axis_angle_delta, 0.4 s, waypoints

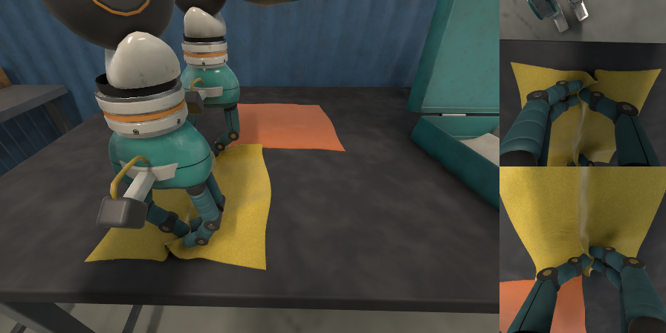R 506 -124 25, 1 0 -100, 50 87 0, 0, tips 0 4 141, 12 16 144, -12 19 145. L 364 -35 14, 0 0 -100, 48 88 0, 0, tips 0 3 139, 12 -8 143, -12 -8 143. Base. Head -26 37. Camera 186 -38 235, 72 -35 -60, -43 -90 0

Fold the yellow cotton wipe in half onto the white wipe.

right position: 0.1 0.0 1.1; thumb: 0.0 2.0 -1.5; index: 0.0 -1.7 -0.7; middle: 0.0 -2.2 -0.9
left position: 0.0 0.1 0.9; rotation: 0.90 0.41 0.15 0.2; thumb: 0.0 -1.6 -0.9; index: 0.0 1.7 -0.8; middle: 0.0 1.7 -0.7
base: 0.0 0.0 0.0
